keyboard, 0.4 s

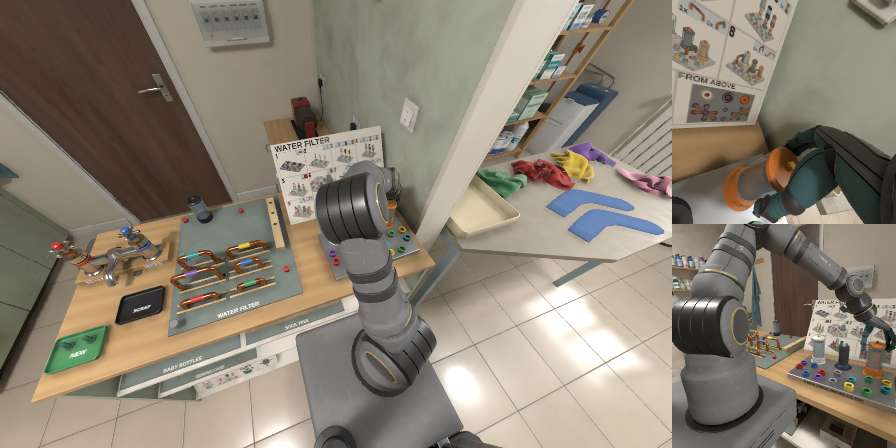R 187 576 549, -1 100 -1, 64 1 77, 61, tips 13 3 105, 18 76 106, 4 76 105. Base. Head -19 51. Camera 1544, 0 78 63, 100 0 0

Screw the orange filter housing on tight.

> d1 r2 q28 x1
